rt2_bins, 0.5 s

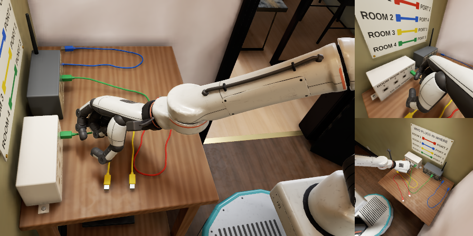R 699 -222 71, 50 19 -85, 46 -89 7, 17, tips 24 40 155, 24 94 157, 9 61 105, -14 57 94, -30 56 85. Base. Camera 673 212 717, -25 -60 -76, -96 21 16

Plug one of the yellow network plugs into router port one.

0 108 156 124 128 131 198 224 128 128 128 128 128 128 128 128 128 128 128 128 128 128 128 128 128 128
